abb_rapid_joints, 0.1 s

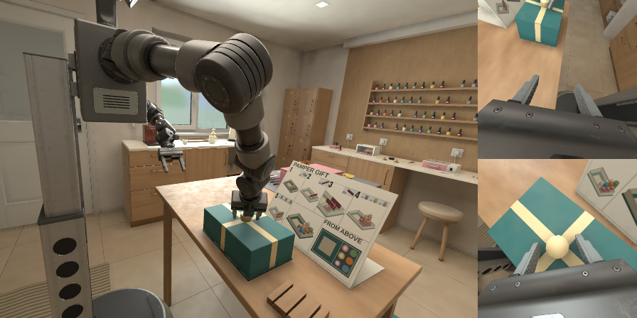R joints 64 77 -115 105 -12 3 54, 395 -417 111, 34 46 -82, 81 -59 0, 70. L joints 55 37 -104 125 -19 -22 52, 297 9 170, -3 -79 -62, -100 3 1, 70. Torso joints 916. Base. Camera -50 -936 466, 59 78 -22, 80 -59 8
T_ROB_R: MoveAbsJ [64.1,77.4,-115.4,105.5,-12.3,2.9,53.9], vmax, fine, tool0;
T_ROB_R: g_MoveTo 69.8;
T_ROB_L: MoveAbsJ [54.7,37.3,-103.9,125.4,-19.2,-21.6,51.7], vmax, fine, tool0;
T_ROB_L: g_MoveTo 69.9;
Set_torso [916.2];
Set_base [0.0,0.0,0.0];

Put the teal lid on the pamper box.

T_ROB_R: MoveAbsJ [64.6,78.1,-115.2,106.0,-12.9,3.0,53.8], vmax, fine, tool0;
T_ROB_L: MoveAbsJ [54.7,37.4,-103.9,125.4,-19.2,-21.6,51.6], vmax, fine, tool0;
